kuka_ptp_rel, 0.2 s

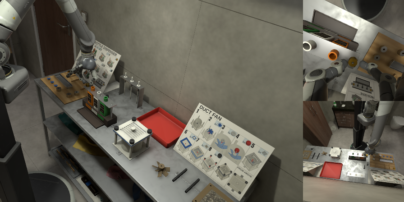R joints 30 37 -5 116 -2 31 -118, 456 -267 176, 0 0 -100, 31 95 0, 30, tips 0 -27 176, 30 124 157, 0 26 178, -30 125 157. Torso joints 937. Base. Camera -779 -708 978, 82 2 -57, 11 -99 13

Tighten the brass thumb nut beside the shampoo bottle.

PTP_REL {A1 5.16, A2 -0.12, A3 5.98, A4 0.21, A5 -7.86, A6 -0.29, A7 -16.64}
GRIP(30.6)
